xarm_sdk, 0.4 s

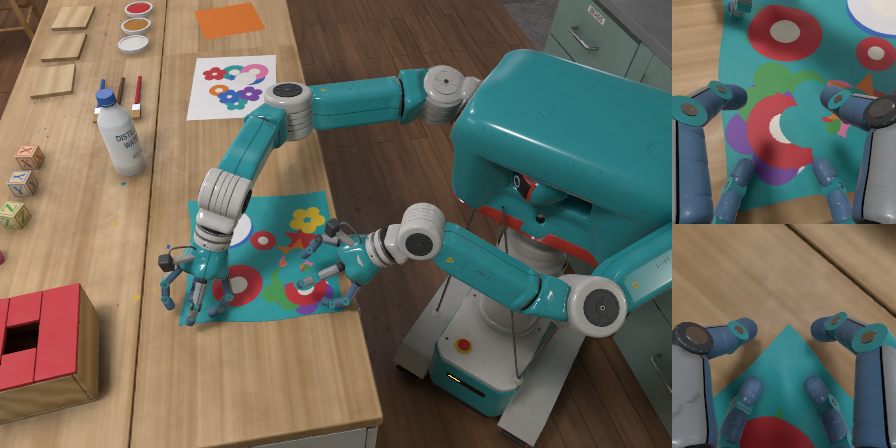R 707 -398 23, 54 -2 -84, -63 -67 -39, 53, tips 0 -34 123, 34 0 123, 0 32 122, -33 0 122. L 543 -257 39, 40 -67 -63, -35 -75 57, 72, tips 0 43 123, 43 0 123, 0 -43 123, -43 0 123. Camera 982 97 799, -55 -39 -74, -58 82 0
right.set_servo_cartesian([707.1, -398.5, 23.2, -155.1, -22.3, -53.3])
right.set_gripper_position(357)
right.move_thumb(0.0, -34.5, 123.3)
right.move_index(34.4, 0.0, 123.0)
right.move_middle(0.0, 31.9, 122.0)
right.move_ring(-32.6, 0.0, 121.9)
left.set_servo_cartesian([542.8, -256.9, 38.8, 137.9, -32.3, 0.6])
left.set_gripper_position(485)
left.move_thumb(0.0, 42.6, 123.3)
left.move_index(42.8, 0.0, 123.1)
left.move_middle(0.0, -42.8, 123.1)
left.move_ring(-42.8, 0.0, 123.1)

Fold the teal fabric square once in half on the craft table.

right.set_servo_cartesian([706.5, -398.6, 17.6, -155.5, -22.1, -53.1])
right.set_gripper_position(389)
right.move_thumb(0.0, -34.0, 122.5)
right.move_index(34.9, 0.0, 122.9)
right.move_middle(0.0, 37.0, 124.1)
right.move_ring(-36.3, 0.0, 124.2)
left.set_servo_cartesian([544.9, -258.6, 37.2, 137.9, -32.3, 0.6])
left.set_gripper_position(486)
left.move_thumb(0.0, 42.6, 123.4)
left.move_index(42.9, 0.0, 123.3)
left.move_middle(0.0, -42.9, 123.3)
left.move_ring(-42.8, 0.0, 123.3)
